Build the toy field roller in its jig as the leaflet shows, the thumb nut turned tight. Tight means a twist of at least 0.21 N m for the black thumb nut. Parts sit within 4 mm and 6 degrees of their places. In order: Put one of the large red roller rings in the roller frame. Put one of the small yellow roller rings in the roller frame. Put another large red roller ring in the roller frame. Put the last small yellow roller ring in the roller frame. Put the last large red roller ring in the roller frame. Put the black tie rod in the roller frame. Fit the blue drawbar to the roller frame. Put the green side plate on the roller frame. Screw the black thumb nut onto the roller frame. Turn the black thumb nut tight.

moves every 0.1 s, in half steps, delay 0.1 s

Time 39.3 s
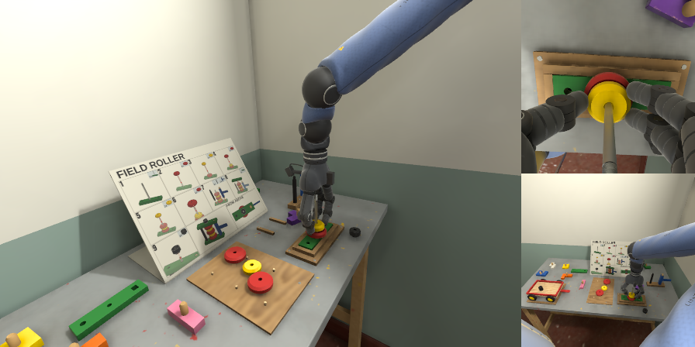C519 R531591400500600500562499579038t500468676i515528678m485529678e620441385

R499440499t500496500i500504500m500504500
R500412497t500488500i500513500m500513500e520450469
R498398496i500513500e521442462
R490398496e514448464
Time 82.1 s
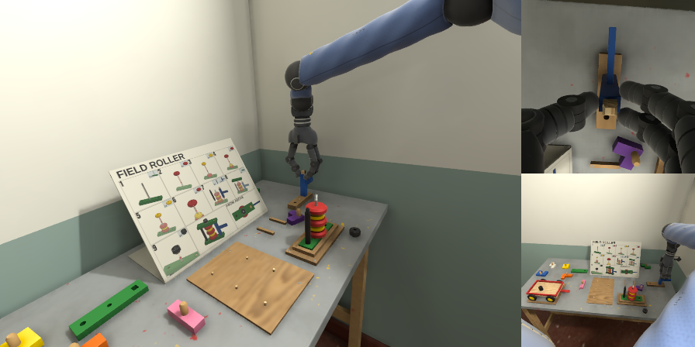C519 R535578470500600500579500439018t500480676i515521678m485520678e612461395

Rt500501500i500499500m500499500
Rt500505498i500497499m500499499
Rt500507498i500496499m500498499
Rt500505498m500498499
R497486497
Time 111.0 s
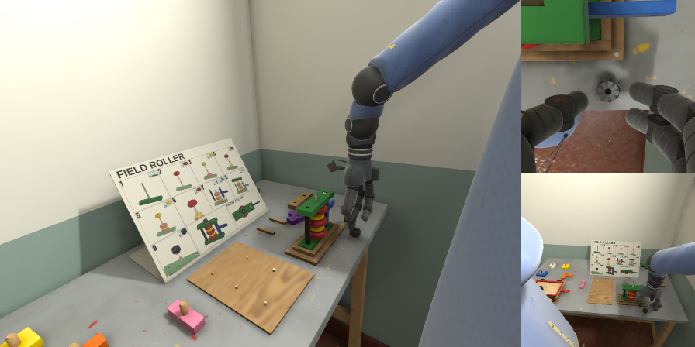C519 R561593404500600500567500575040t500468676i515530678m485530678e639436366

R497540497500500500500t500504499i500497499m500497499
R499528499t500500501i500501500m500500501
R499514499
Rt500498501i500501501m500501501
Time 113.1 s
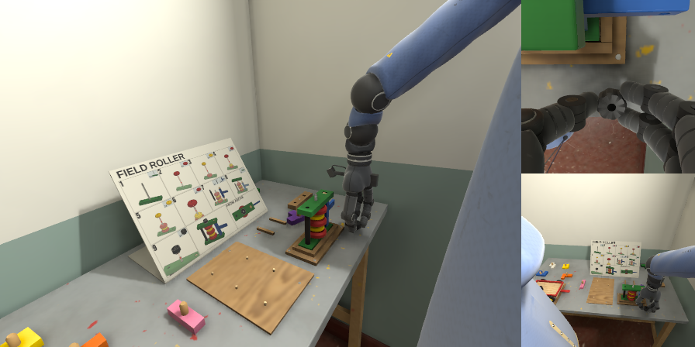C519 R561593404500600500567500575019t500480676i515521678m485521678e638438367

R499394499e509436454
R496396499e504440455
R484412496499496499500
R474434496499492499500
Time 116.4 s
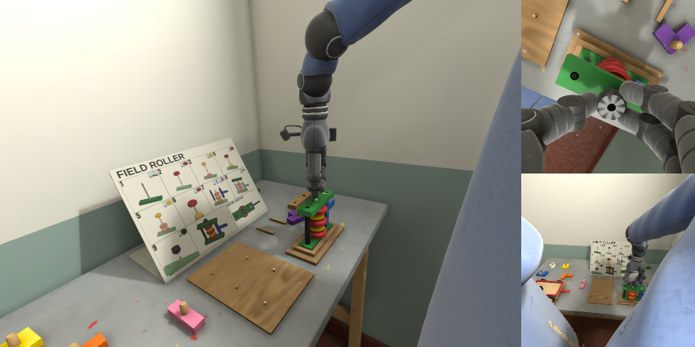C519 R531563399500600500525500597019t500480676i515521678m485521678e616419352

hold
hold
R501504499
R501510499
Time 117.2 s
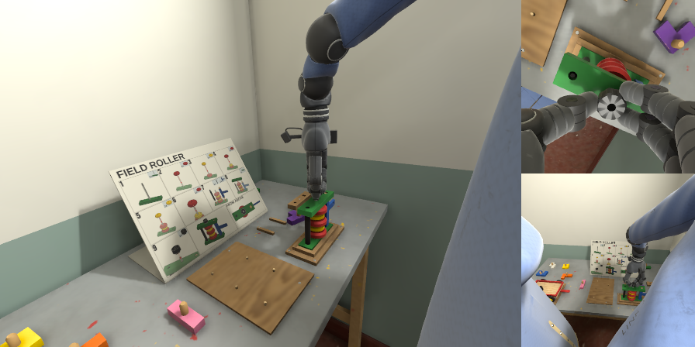C519 R531565399500600499525500597019t500480676i515521678m485521678e616420353

hold
hold
R499502499
R499506499
R499508499
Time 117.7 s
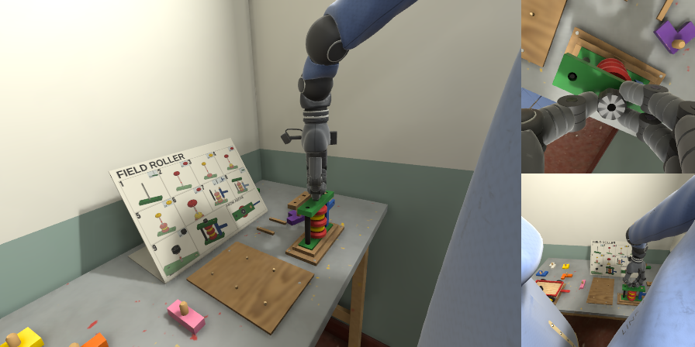C519 R531566399500600500525500597019t500480676i515521678m485521678e616420353

R500508497
R500504497
hold
hold
R499500499500544500500
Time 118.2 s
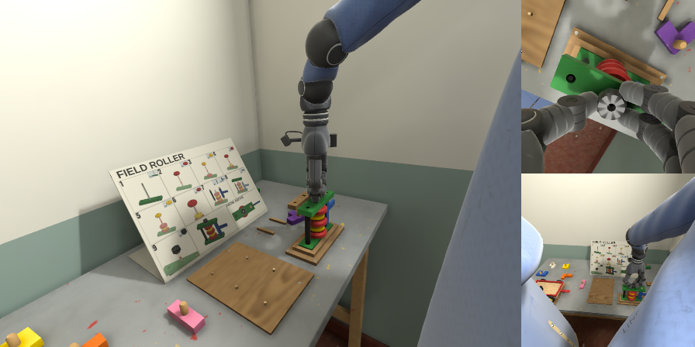C519 R531567399500600500525500597019t500480676i515521678m485521678e616421354

R499500499500588500500e524532530
R499500501500604500500
R499500501500604500500
R500500500500602500500
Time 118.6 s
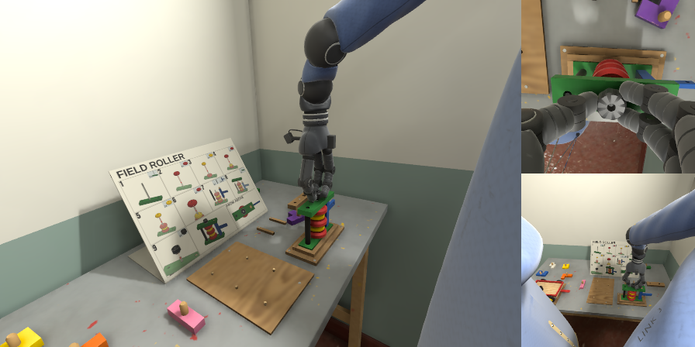C519 R531567400500600500570500572019t500480676i515521678m485521678e620426358

R500500500501604499500
R501500501501604499500e520540529
R501500501500602500500
R501500501500602500500
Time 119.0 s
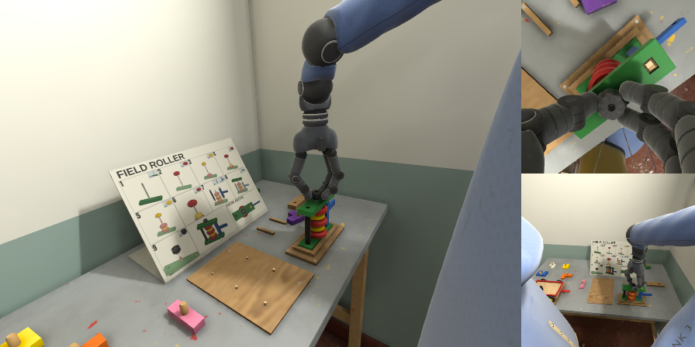C519 R531567400500600500600500503019t500480676i515520677m485521678e626434365

R501500501500602500500
R501500499500602497500e514540523
R501500499500602497500
R501500499501602499500
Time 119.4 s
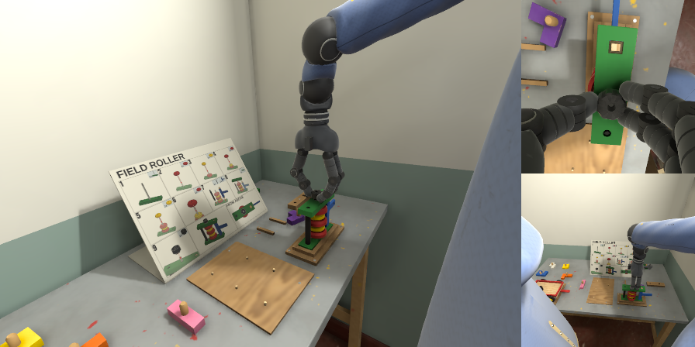C519 R531567400500600500574500433019t500480676i515520678m485521678e631443371

R501500499500600500500m500490496e517538520
R501500499500598500500
R501500499500598500500
R500500497500596497500
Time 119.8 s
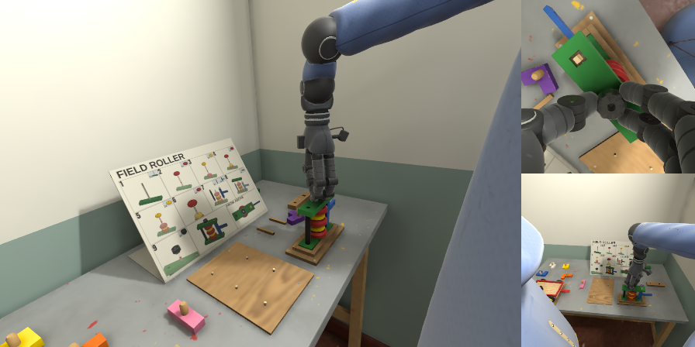C519 R532567400500600500508500400019t500480676i515520678m485521677e634451375

R501500496500596497500e505534515
R500500494500596500500
R500500494500598500500e508530512
R498500496500598500500
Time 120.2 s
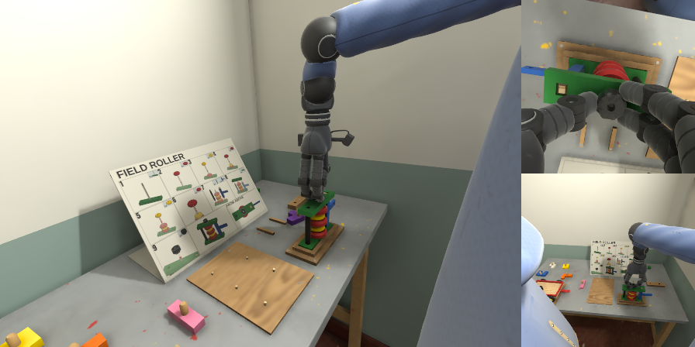C519 R532567400500600500440500420019t500479676i515520677m485521677e636458378

R498500496500594497500
R498500496499588499500e496496499
R497500494500584500500e497486494
R498498493501584499500
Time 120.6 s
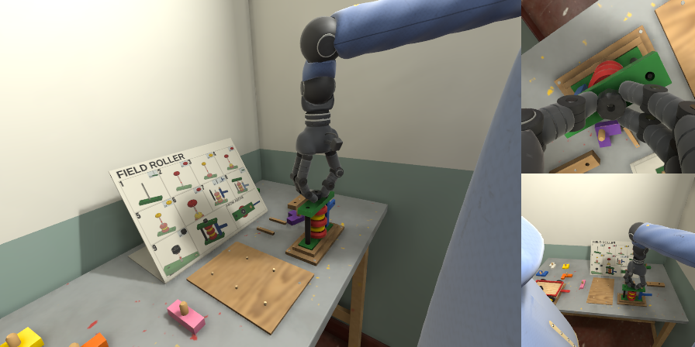C519 R532568400500600499402500478019t500479676i515520677m485521677e637461379

R498500496500586500500e503516506
R497500497500586500500e500492497
R496500496500584500500e499494499
R496498496500574500500
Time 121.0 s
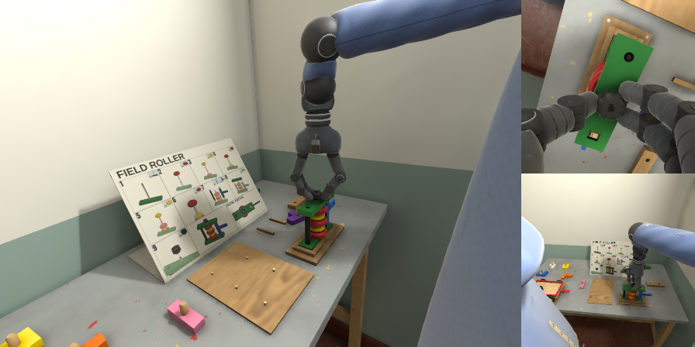C519 R532568399500600500409500541019t500479676i515520677m485521677e636461379

R497498497500542500500
R499500499500514500500
hold
hold
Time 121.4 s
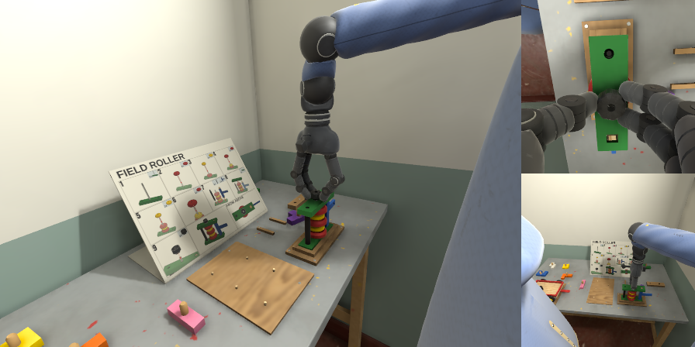C519 R532568399500600500429500570019t500479676i515520677m485521677e637462380

R498500496500498500500t500507498i500495499m500494499e498490496
R500500497500496500500t500502500i500499500m500498500e497480492
Rt500499500i500501500m500501500
R499498499500496500500t500498500i500502500m500502500
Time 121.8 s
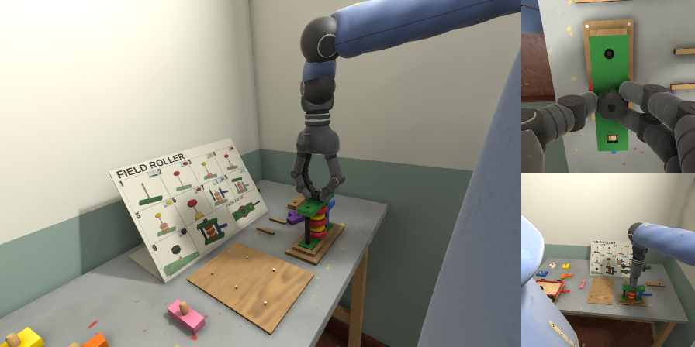C519 R532568399500600500428500569020t500479677i515521678m485521678e636460379

R499494499500486500500t500496500i500503500m500503500e497482492
R500490500500468500500t500493500i500505500m500505500e498482493
R500490500500440500500t500493500i500507500m500506500e500486494
R499494501500418500500i500504500m500504500e497482492
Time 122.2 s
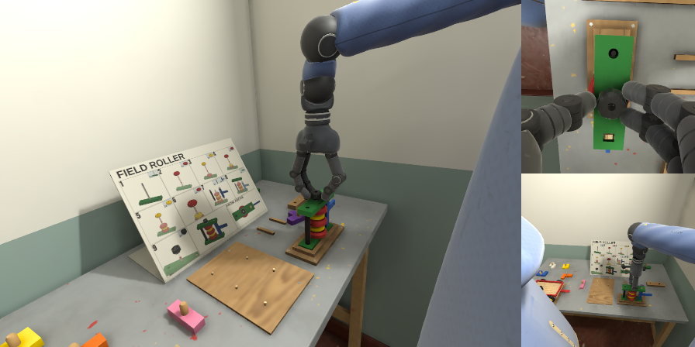C519 R532567399500600500420500560027t500475677i515524678m485525678e636457377

R499498501500406500500
R499498499500404500500
R500498500500404500500e492466485
R500498500500402500500
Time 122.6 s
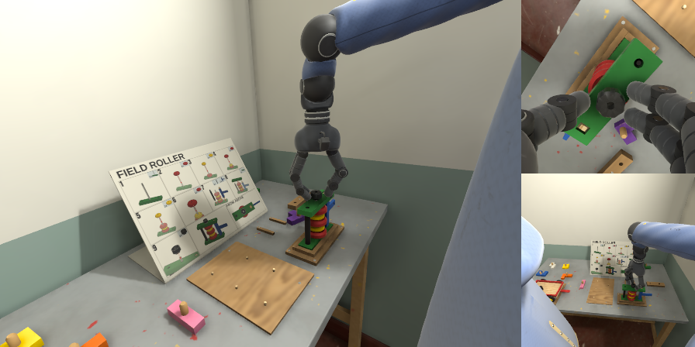C519 R532566400500600500400500498036t500470677i515528678m485528678e634451375

R499496499500400500500
R497498500500400500500e488468481
R497498500499400501500
R499498499499400501500e486464479
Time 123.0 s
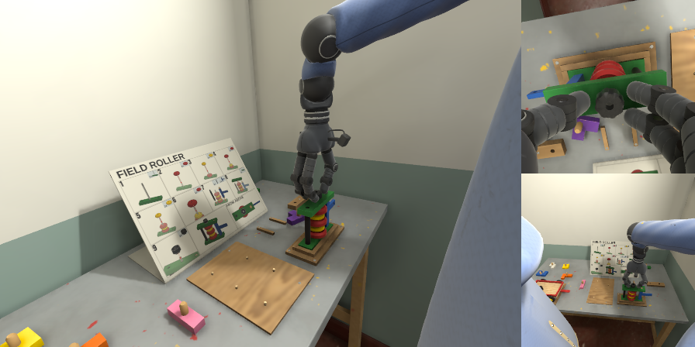C519 R532566400501600500429500430036t500470677i515528678m485528678e631443371

R499498499501400501500
R499498499501400501500
R497498497500400500500e479466475
R497496497500400500500
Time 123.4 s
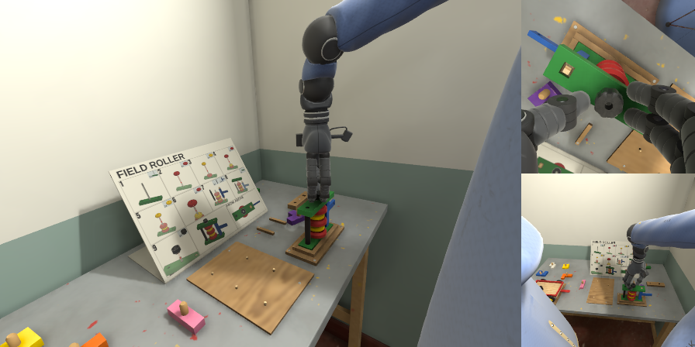C519 R532567400500600500496500400036t500470677i515528678m485528678e627435366

R498498496500400500500
R499498499499398501500e476466473
R499498499499396501500
R500498497501396501500
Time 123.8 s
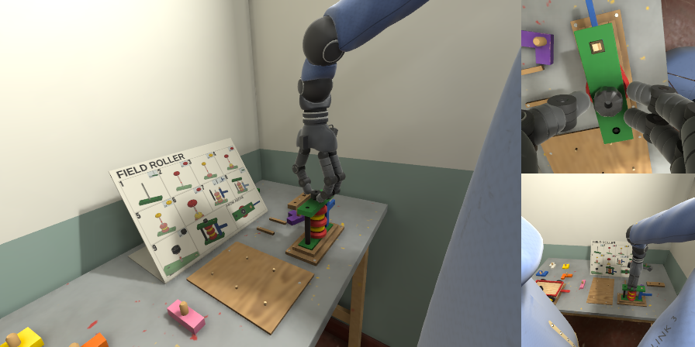C519 R531566400501600499567499425036t500470677i515528678m485528678e621427360

R500498497501394501500e472466469
R500496497499394501500
R498498496499396501500
R500498497500404500500e492492490
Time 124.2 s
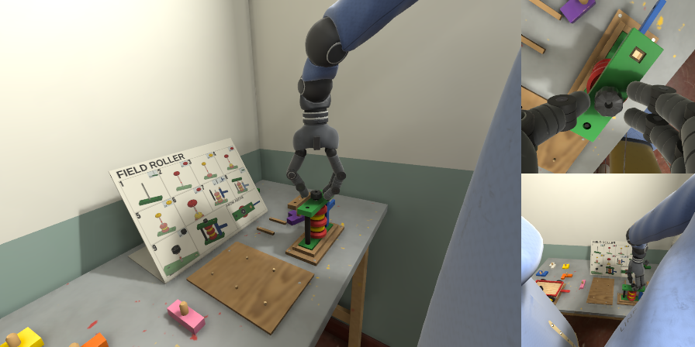C519 R531566400500600500600500495036t500470677i515528678m485528678e614419352

R501498496500414500500e506506505
R503498497499416501500e507504504
R501498499499416501500e504502504
R500496497500416500500e501500501
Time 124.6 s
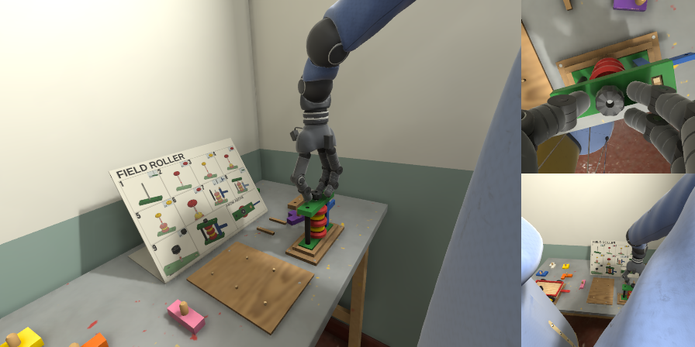C519 R531566400500600500580500560036t500470677i515528678m485528678e613418351

R500498497500416500500e504504504
R500498497500416500500e500502500
R500498497500438500500e501502501
R500498497500472500500
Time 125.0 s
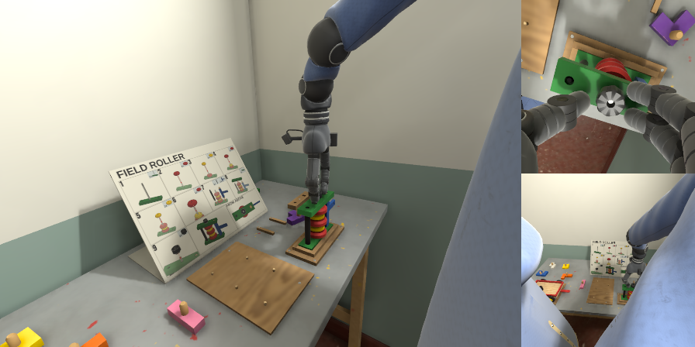C519 R532566399500600500529500596036t500470677i515528678m485528678e613418350

hold
hold
Rt500501500
Rt500505500i500495500m500495500
hold
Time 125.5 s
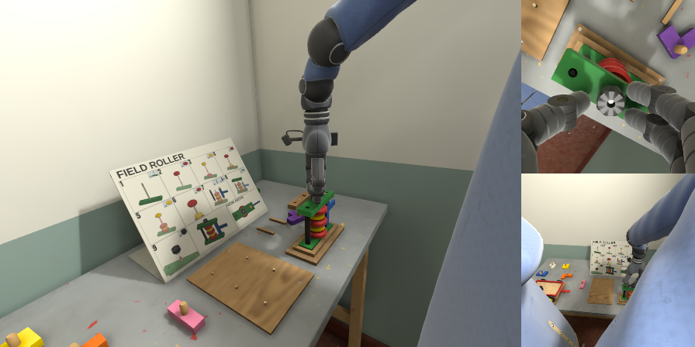C519 R532566399500600500517500599036t500470677i515528678m485528678e614418351

Rt500505500i500495500
Rt500505500i500495500m500495500
Rt500505500i500495500m500495500
Rt500505500i500500499
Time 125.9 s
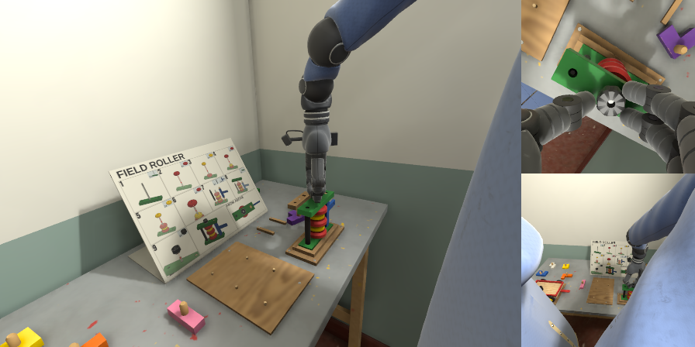C519 R532566399500600500517500598025t500476677i515523678m485523678e614418351

Rt500500499i500501500m500495500
Rt500503499i500497499m500499500
Rt500507497i500492498m500496498
hold
R499498499500526500500t500508497m500495498
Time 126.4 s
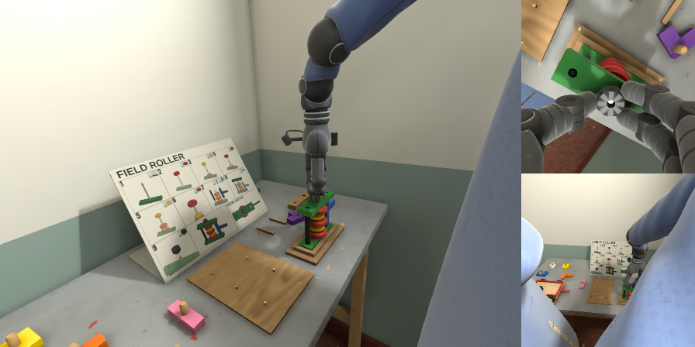C519 R532566399500600500517500598021t500478676i515522678m485520678e614418351

R499498499500568500500t500509497i500493498m500495498
R499498499500596500500i500492498m500494498
R499498499501602499500t500510497m500493498
R497498500501604499500t500512496i500491497m500492497
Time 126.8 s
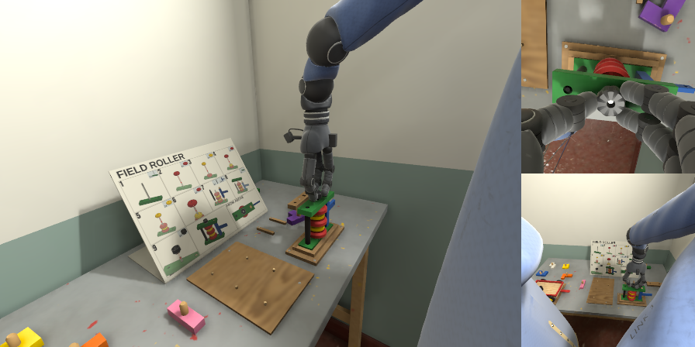C519 R531566399500600499565501576020t500479676i515521678m485520677e618422355

R497498500501604499500e526536531
R500498500500602500500
R499498499500602500500i500491497
R500498500501602499500
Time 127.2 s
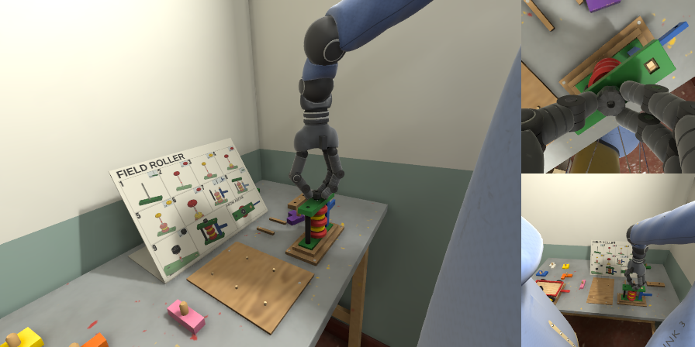C519 R531566400499600499600501509019t500479676i515521678m485519677e624430362

R500498500500604497500e517538526
R500498500499604499500
R499498499501600499500
R501498499501600499500
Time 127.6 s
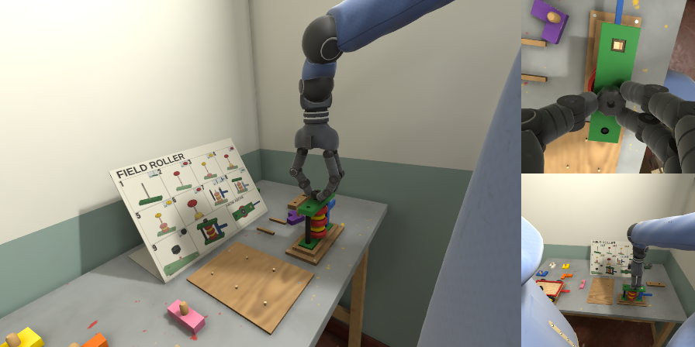C519 R531567400500600499577500437019t500479676i515521678m485519677e629439368

R501498499501600499500e511536521
R500498500499598499500
R499498499499598499500
R500496497500598500500e511534518
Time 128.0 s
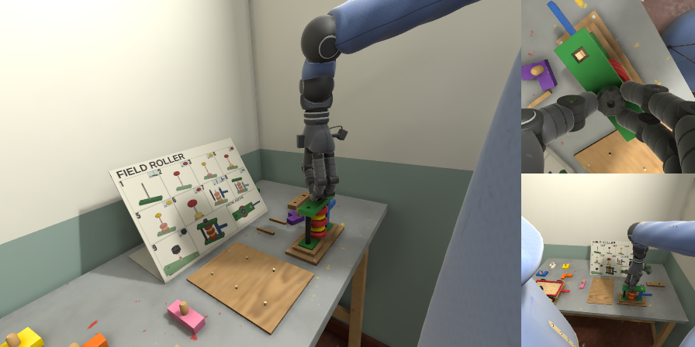C519 R532567400500600499514499401019t500479676i515521678m485519677e633447373

R500498497501598499500
R500498497501598499500
R500498497500598500500
R500498497500598500500e508532512
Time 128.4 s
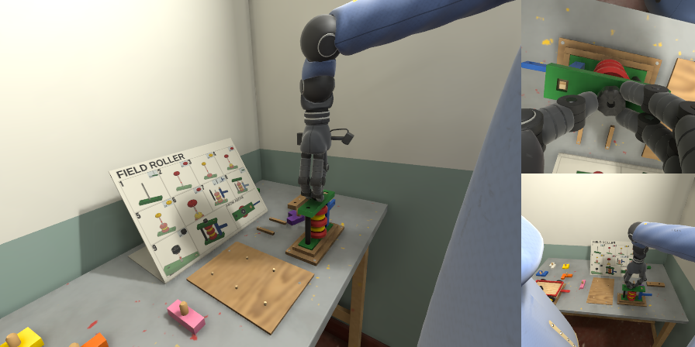C519 R532567400500600500443500418019t500479676i515521678m485519677e635454376

R500498497499596499500
R498496496499592499500
R498498496500588500500e503520508
R498498496500588500500e498488496
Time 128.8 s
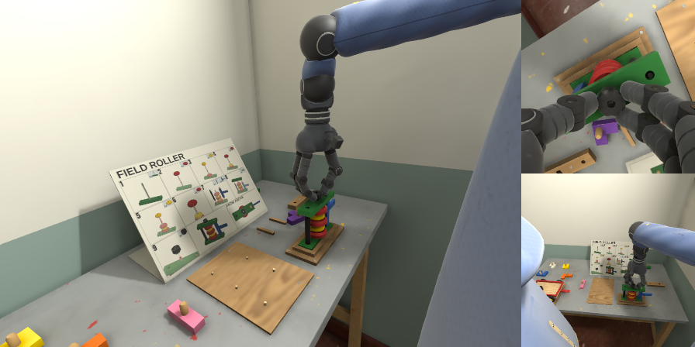C519 R532567400500600500403500475019t500479676i515521678m485519677e637461379

R500498494500588500500
R498496496500586500500e503514506
R499498499500586500500e500506503
R500498497500586500500e496488496
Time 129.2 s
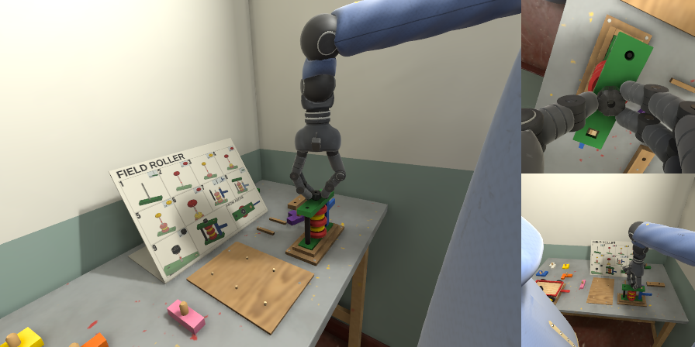C519 R532567400500600500408500539019t500479676i515521678m485519677e637461379

R498496496500564500500
R497496497500530500500
R499498499
Rt500508497i500493498m500495499
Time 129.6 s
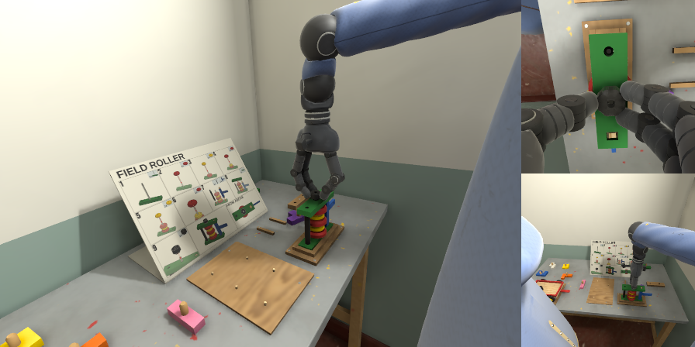C519 R532567400500600500429500570019t500479676i515521678m485519677e636460379

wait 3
R498496496
hold
hold
Rt500507498i500493498
